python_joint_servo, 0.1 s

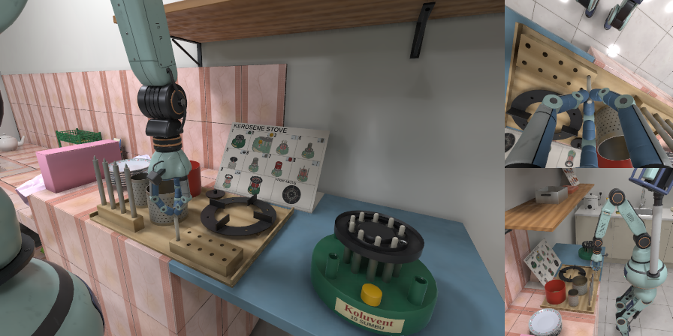R joints -7 23 137 -4 13 -77, 314 44 127, 1 0 -100, 3 100 0, 4, tips 0 -9 146, 9 5 146, -10 5 146. Torso joints 288. Base. Camera -50 -365 406, 83 45 -32, 48 -88 1
arm.servo_j([-0.130, 0.395, 2.388, -0.064, 0.225, -1.348])
arm.gripper.move(0.004)
arm.move_thumb(0.000, -0.009, 0.146)
arm.move_index(0.009, 0.005, 0.146)
arm.move_middle(-0.010, 0.005, 0.146)
torso.move(0.288)
base.move(0.000, 0.000, 0.000)

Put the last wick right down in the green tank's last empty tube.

arm.servo_j([-0.095, 0.314, 2.390, -0.031, 0.304, -1.398])
arm.gripper.move(0.000)
arm.move_thumb(0.000, -0.001, 0.141)
arm.move_index(-0.001, -0.001, 0.140)
arm.move_middle(0.001, -0.001, 0.140)
